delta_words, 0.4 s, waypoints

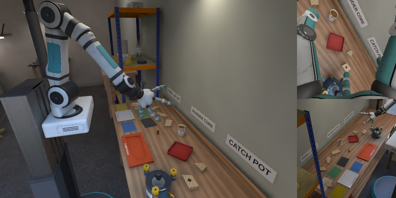R 47 409 836, 64 64 42, 47 11 -88, 158, tips 0 -90 147, 112 -36 129, 53 73 147, -53 73 147, -112 -36 129. Base. Camera 780, -1 40 92, 100 1 0

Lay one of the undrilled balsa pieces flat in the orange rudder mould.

R right 1 down 107 tipaway 0t500500500i500500500l500500500 B500500500
